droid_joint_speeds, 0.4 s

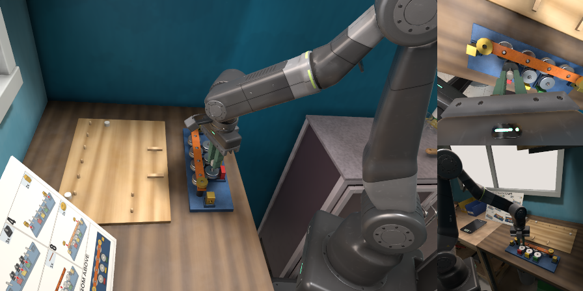R joints -2 30 99 0 51 127, 481 -49 932, 0 0 -100, 82 -57 0, 15. Torso joints 443. Base. Camera 335 555 1509, 18 -75 -64, -92 -36 17

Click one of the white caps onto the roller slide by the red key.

[0.00, 0.07, 0.03, 0.00, -0.10, 0.00, 1.00, 0.000, 0.000, 0.000, 0.000]
